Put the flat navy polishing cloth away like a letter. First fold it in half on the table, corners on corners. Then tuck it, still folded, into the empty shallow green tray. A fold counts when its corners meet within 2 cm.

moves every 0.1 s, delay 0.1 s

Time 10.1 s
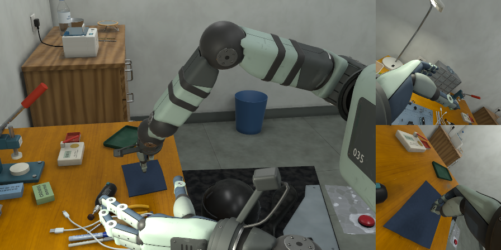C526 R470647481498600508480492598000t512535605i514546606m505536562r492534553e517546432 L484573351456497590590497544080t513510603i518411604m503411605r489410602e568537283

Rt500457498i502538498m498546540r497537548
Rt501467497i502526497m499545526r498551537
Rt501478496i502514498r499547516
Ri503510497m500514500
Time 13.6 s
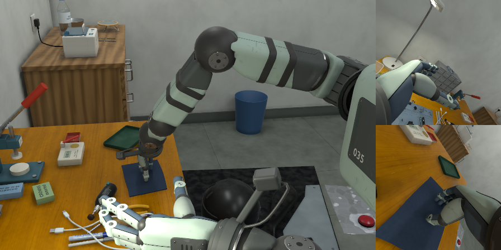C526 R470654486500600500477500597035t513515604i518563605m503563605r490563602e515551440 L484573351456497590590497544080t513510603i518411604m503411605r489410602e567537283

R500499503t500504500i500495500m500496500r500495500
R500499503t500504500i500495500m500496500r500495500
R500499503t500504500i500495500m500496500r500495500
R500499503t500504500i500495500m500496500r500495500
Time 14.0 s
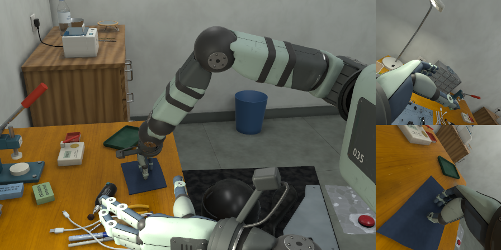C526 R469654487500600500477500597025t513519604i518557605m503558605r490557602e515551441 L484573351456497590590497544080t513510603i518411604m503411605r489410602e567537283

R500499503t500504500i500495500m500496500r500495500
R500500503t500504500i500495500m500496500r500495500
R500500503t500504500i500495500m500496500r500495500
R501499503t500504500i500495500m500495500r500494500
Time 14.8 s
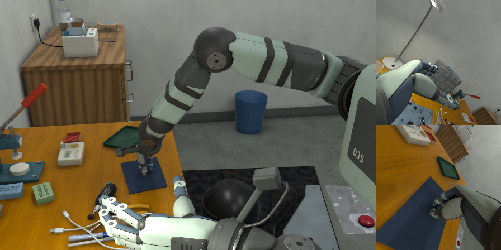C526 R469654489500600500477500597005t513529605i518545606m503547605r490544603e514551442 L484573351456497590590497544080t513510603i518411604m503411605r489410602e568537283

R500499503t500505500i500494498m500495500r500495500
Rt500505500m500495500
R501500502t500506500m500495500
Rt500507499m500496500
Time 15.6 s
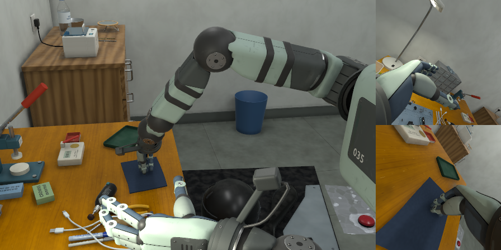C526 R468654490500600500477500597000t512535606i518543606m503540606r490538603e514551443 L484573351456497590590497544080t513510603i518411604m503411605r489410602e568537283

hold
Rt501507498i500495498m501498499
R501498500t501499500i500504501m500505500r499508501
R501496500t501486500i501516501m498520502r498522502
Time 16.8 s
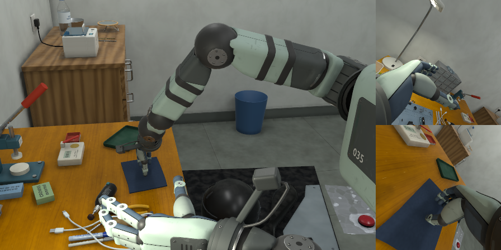C526 R469652490500600500474500597039t513513605i518565605m504565605r490566602e515549443 L484573351456497590590497544080t513510603i518411604m503411605r489410602e568537283

R501500499
R501501499
R501502500
R501503501
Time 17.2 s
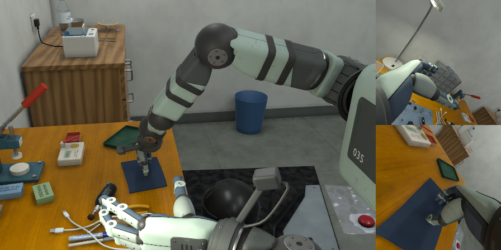C526 R469652489500600500474500596039t513513605i518565605m504565605r490566602e515549442 L484573351456497590590497544080t513510603i518411604m503411605r489410602e568537283

R501504501
R501503500
R501502500
R501501500
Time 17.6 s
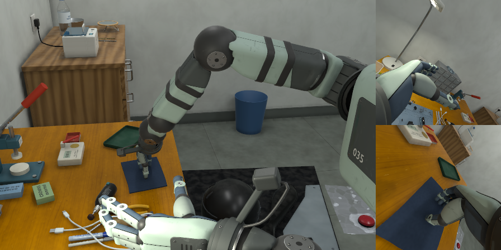C526 R469654489500600500474500596039t513513605i518565605m504565605r490566602e514551442 L484573351456497590590497544080t513510603i518411604m503411605r489410602e568537283

hold
hold
R500501502t500503500i500498500m500498500r500498500
R500500503t500505500i500495500m500495500r500495500
R500500503m500495500
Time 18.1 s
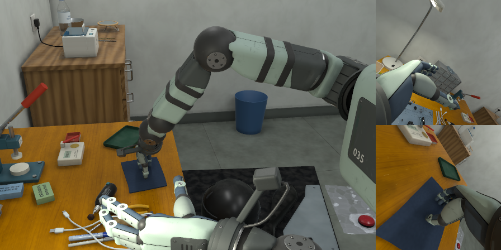C526 R469654490500600500474500596038t513514605i518565605m504564605r490565602e514551443 L484573351456497590590497544080t513510603i518411604m503411605r489410602e568537283

R500500503t500505500i500495500m500495500r500495500
R500500503t500505500i500495500m500495500r500495500
R500500503i500495500m500495500r500495500
R500500503t500505500i500495500m500495500r500495500
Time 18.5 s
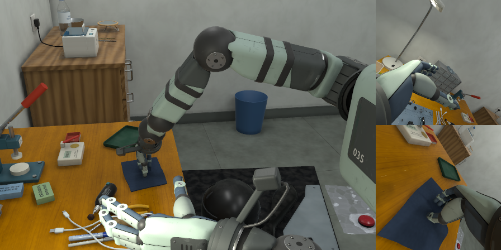C526 R468654491500600500474500596026t513519605i518558605m504558605r490558602e514551443 L484573351456497590590497544080t513510603i518411604m503411605r489410602e567537283

R500501503t500505500i500495500m500495500r500495500
R501501503t500505500i500495500m500495500r500495500
R501500504t500505500i500495500m500495500r500495500
R500501504t500506500i500494500m500495500r500494500
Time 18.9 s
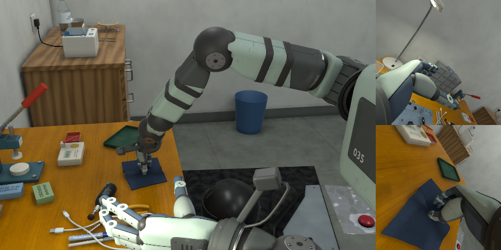C526 R468654492500600500474500596016t513524605i518552605m504552605r490552602e514552444 L484573351456497590590497544080t513510603i518411604m503411605r489410602e567537283

R500501503t500506500i500494500m500495500r500494500
R501501503t500506500i500494500m500495500r500494500
R500501503t500507500i500493500m500495500r500494500
R500501503t500508499i500493499m500494500r500494500
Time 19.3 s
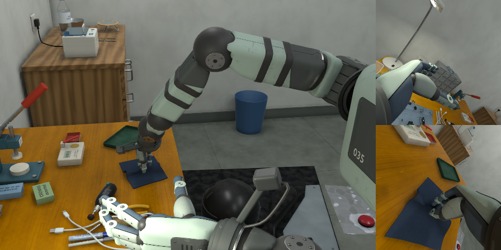C526 R468654493500600500474500596007t512527605i518547606m504547606r490546603e514552445 L484573351456497590590497544080t513510603i518411604m503411605r489410602e567537283

R501501503t500508499i500493498m500494499r500494500
R501501503t500504499i500494498m500494499r500495499
Rt501508498i499496499m500498499
R501501502t501510497i499496498m500498498
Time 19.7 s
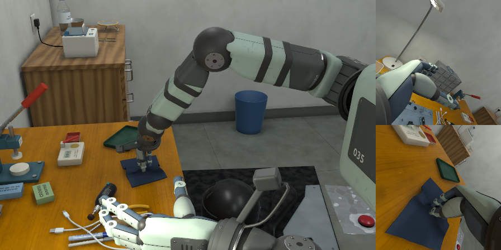C526 R467654494500600500474500596001t512529606i519543606m504543606r490539602e514552445 L484573351456497590590497544080t513510603i518411604m503411605r489410602e567537283

hold
Rm500498499
R501501500
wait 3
R501497500501500501500
R501492500502500501500
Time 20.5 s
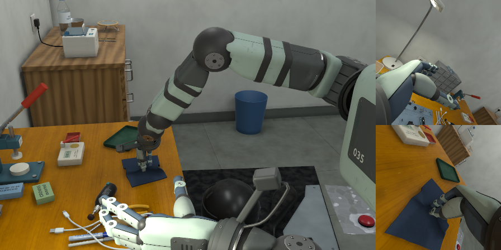C526 R467654494500600500474500596001t512528606i518542605m503543606r490538602e514552446 L484573351456497590590497544080t513510603i518411604m503411605r489410602e567537283

R501485500504500501500e502494488
R501481500505500501500
R500482500505500502500
R501488501
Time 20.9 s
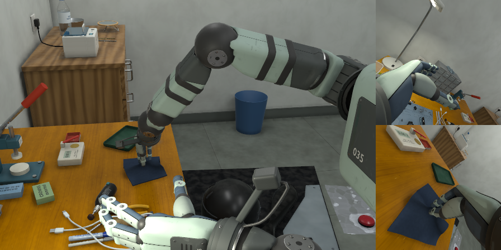C526 R467648494498600506474494596001t512528606i518542605m503543606r490538602e515549442 L484573351456497590590497544080t513510603i518411604m503411605r489410602e567537283

R501493501502500500500
R501498501501500500500
hold
hold
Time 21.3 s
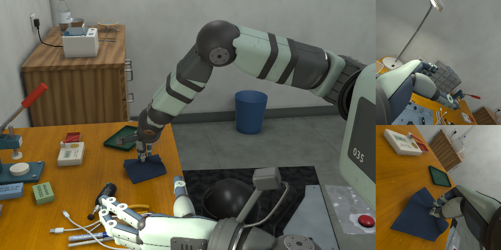C526 R467646495498600509474491596001t512528606i518542605m503543606r490538602e516548440 L484573351456497590590497544080t513510603i518411604m503411605r489410602e567537283

hold
R501494503501500500500
R500488506502500501500
R498480509503500501500
R497474512505500501500
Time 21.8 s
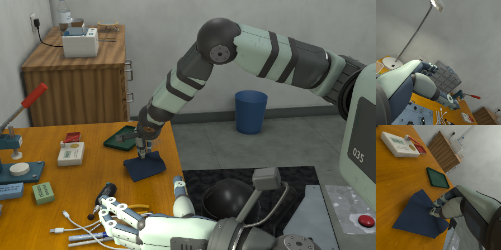C526 R467643496497599511474489596001t512528606i518542605m503543606r490538602e516546440 L484573351456497590590497544080t513510603i518411604m503411605r489410602e567537283

R496475515506500502500
R496481517505500502500
R496488514504500501500
R498493511503500501500
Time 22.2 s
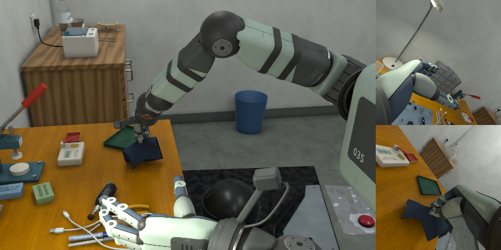C526 R465633503495598518474481595001t512529606i518542605m503543606r490538602e517543440 L484573351456497590590497544080t513510603i518411604m503411605r489410602e567537283

R500497506
hold
hold
hold
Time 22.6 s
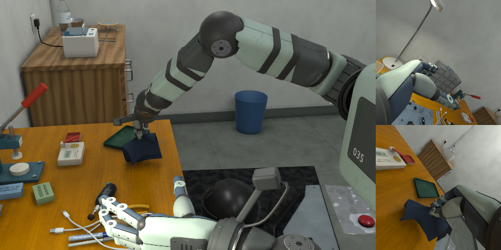C526 R464632505494598520474479594001t512529606i518542605m503543606r490538602e517543441 L484573351456497590590497544080t513510603i518411604m503411605r489410602e567537283

hold
hold
hold
hold
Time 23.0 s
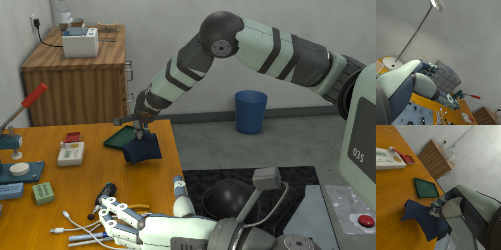C526 R464632505494598520474479594001t512529606i518542605m503543606r490538602e517543441 L484573351456497590590497544080t513510603i518411604m503411605r489410602e567537283

hold
hold
hold
hold
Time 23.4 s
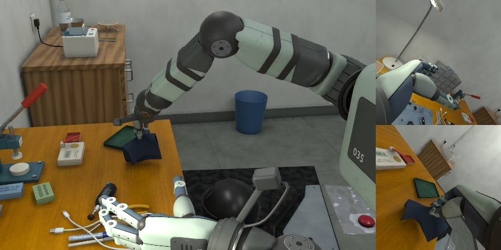C526 R464632505494598520474479594001t512529606i518542606m503543606r490538602e517543441 L484573351456497590590497544080t513510603i518411604m503411605r489410602e567537283

hold
hold
R502498496498500499500
R504496491495500498500
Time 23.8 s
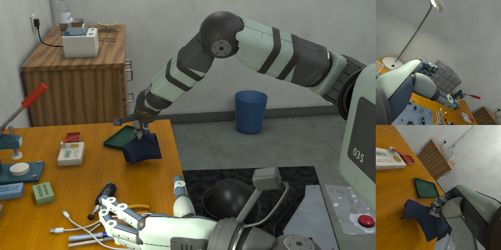C526 R464632505495598520474480594001t512529606i518542606m503543606r490538602e517543441 L484573351456497590590497544080t513510603i518411604m503411605r489410602e567537283

R506495484491500498500
R508495477487500497500
R509496473487500496500
R509499472487500496500
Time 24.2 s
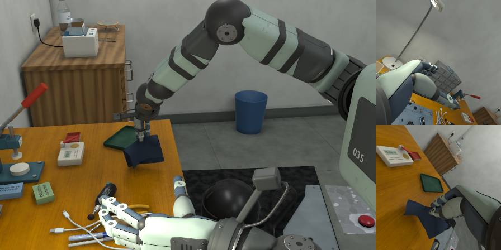C526 R467630496498600505474495596001t512529606i518542606m503543606r490538602e520537442 L484573351456497590590497544080t513510603i518411604m503411605r489410602e567537283

R508502473488500497500 L501500500
R507504477489500497500
R505509486490500497500
R503513497492500497500
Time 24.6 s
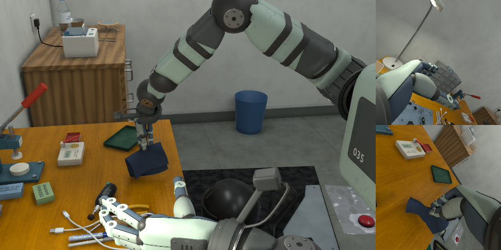C526 R470632485503599488474512596001t512529606i518542605m503543606r490538602e523531444 L484573351456497590590497544080t513510603i518411604m503411605r489410602e567537283

R499514507494500498500
R497513515496500499500
R496511520497500500500
R495510521498500500500
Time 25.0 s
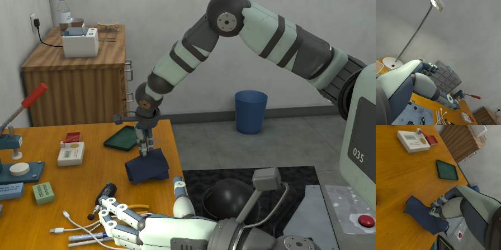C526 R469638488506598480474521594001t512529606i518542605m503543606r490538602e521535450 L484573351456497590590497544080t513510603i518411604m503411605r489410602e567537283

R495510521
R496511520499500500500
R496512520
R496512519
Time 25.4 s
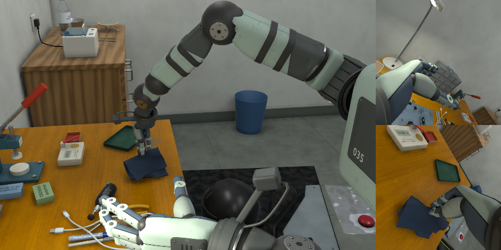C526 R467643497506597478475523594001t512529606i518542605m503543606r490538602e519541457 L484573351456497590590497544080t513510603i518411604m503411605r489410602e567537283

R496511517
R497510515
R497509512
R498508510
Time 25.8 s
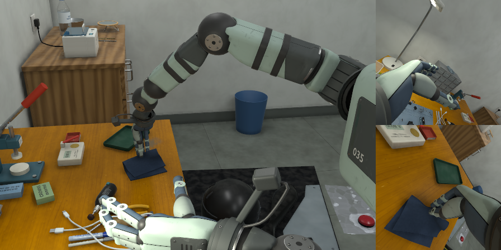C526 R465648504506597478475523594001t512529606i518542605m503543606r490538602e517548462 L484573351456497590590497544080t513510603i518411604m503411605r489410602e567537283

R499507509
R499507509
R499505506
R500503503
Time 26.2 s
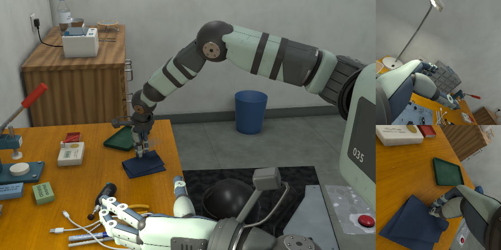C526 R464651508506597478475523594001t512529606i518542605m503543606r490538602e516552465 L484573351456497590590497544080t513510603i518411604m503411605r489410602e567537283

hold
R501500501
hold
R501499500
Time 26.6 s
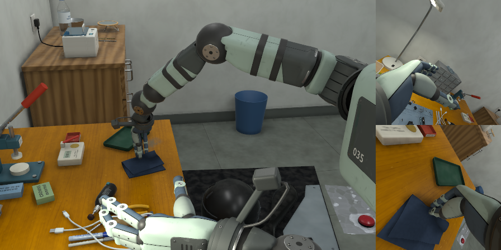C526 R463652509506597478475523594001t512529606i518542605m503543606r490538602e516554466 L484573351456497590590497544080t513510603i518411604m503411605r489410602e567537283

hold
hold
R501498499
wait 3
Rt501509498i500498500m500500499r500502501
Rt501501499i500506501m500507500r499508501
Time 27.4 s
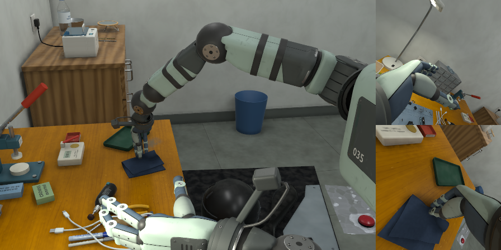C526 R463652509506597478475523594001t512529606i518542605m503543606r490538602e516554465 L484573351456497590590497544080t513510603i518411604m503411605r489410602e567537283

Rt501493499i500514501m500513500r499517501
Rt500490499i499516500m500515500r500518501
Rt500490499i500514499r501511499
Ri500507499m500506500r501508499
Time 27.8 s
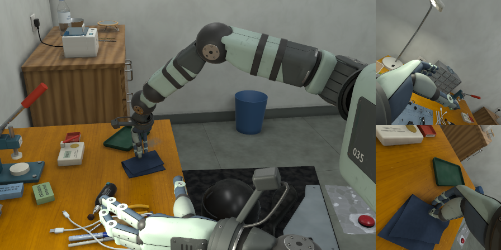C526 R463652509506597478475523594016t513525605i518553606m503554605r489552603e516554465 L484573351456497590590497544080t513510603i518411604m503411605r489410602e567537283

hold
Rt500499500
hold
hold
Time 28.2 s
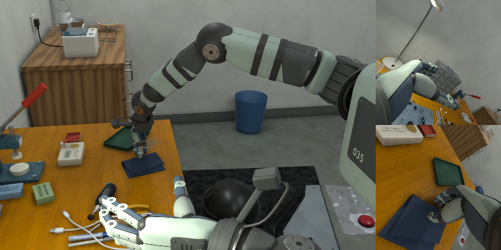C526 R463652509506597478475523594028t513519604i518560605m503560605r490560602e516554465 L484573351456497590590497544080t513510603i518411604m503411605r489410602e567537283

R501498499501500500500
R501496499502500500500
R501492500504500501500
R501488500506500502500
R501484499509500503500
